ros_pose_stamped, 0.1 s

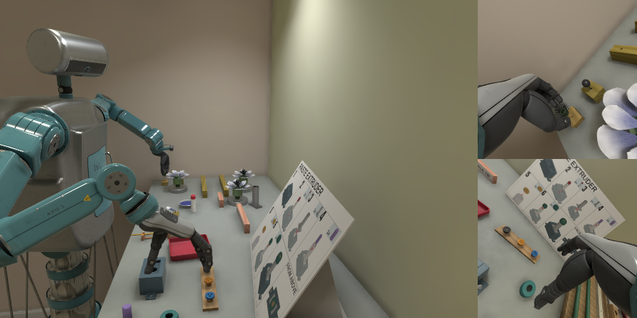R 381 -420 992, 0 0 -100, 100 0 0, 96, tips 15 -12 123, 21 106 124, 4 106 125. L 288 573 933, 0 0 -100, -19 -98 0, 33, tips 15 -22 125, 22 -71 126, 4 -70 126. Base. Camera 408 -1007 1356, 17 96 -22, 99 -17 1
right_pose: {position: {x: 0.3809, y: -0.4200, z: 0.9921}, orientation: {x: 0.707, y: 0.707, z: 0.000, w: 0.000}}
right_gripper: {position: 0.0960}
right_thumb: {thumb_x: 0.0150, thumb_y: -0.0120, thumb_z: 0.1231}
right_index: {index_x: 0.0212, index_y: 0.1056, index_z: 0.1243}
right_middle: {middle_x: 0.0040, middle_y: 0.1063, middle_z: 0.1253}
left_pose: {position: {x: 0.2883, y: 0.5730, z: 0.9329}, orientation: {x: 0.995, y: -0.096, z: 0.000, w: 0.000}}
left_gripper: {position: 0.0334}
left_thumb: {thumb_x: 0.0151, thumb_y: -0.0221, thumb_z: 0.1245}
left_index: {index_x: 0.0216, index_y: -0.0707, index_z: 0.1256}
left_middle: {middle_x: 0.0041, middle_y: -0.0703, middle_z: 0.1257}
base: {forward: 0.0000, left: 0.0000, turn_left: 0.000}

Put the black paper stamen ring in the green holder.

left_pose: {position: {x: 0.2948, y: 0.5631, z: 0.9530}, orientation: {x: 0.992, y: -0.123, z: 0.000, w: 0.000}}
left_gripper: {position: 0.0184}
left_thumb: {thumb_x: 0.0152, thumb_y: -0.0246, thumb_z: 0.1246}
left_index: {index_x: 0.0214, index_y: -0.0697, index_z: 0.1252}
left_middle: {middle_x: 0.0041, middle_y: -0.0698, middle_z: 0.1254}
